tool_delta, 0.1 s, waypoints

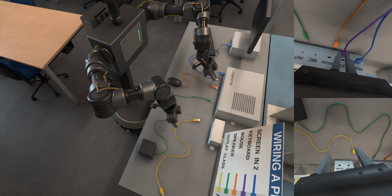R 70 876 403, 26 97 -1, 6 0 100, 75. L 350 955 720, 46 87 -21, 40 1 92, 15. Base. Camera 1868, -8 85 52, 100 10 0

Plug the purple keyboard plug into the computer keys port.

R499500500500499500499 L495500513499499499485 B500500500
